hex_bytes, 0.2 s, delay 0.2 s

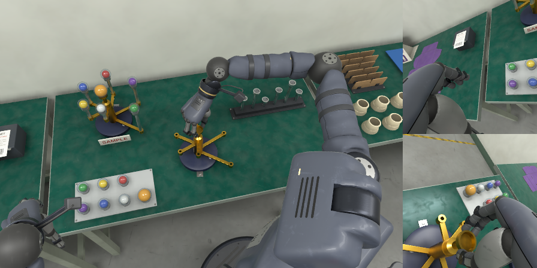R -6 826 537, 0 100 0, -68 0 -73, 25, tips 15 25 124, 23 65 125, 5 66 125, -10 42 56, -22 42 51. L -355 696 185, 0 100 0, 67 0 -74, 96, tips 15 12 123, 21 -106 124, 4 -106 125, -13 -107 122, -28 -104 102. Base. Camera 1008, 1 85 53, 100 -1 0

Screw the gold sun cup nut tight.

8008058027FE80489FE38800800800800800800800800800800800800800800800800800800800800800000800800800800800800800800800800800800800800800800800800
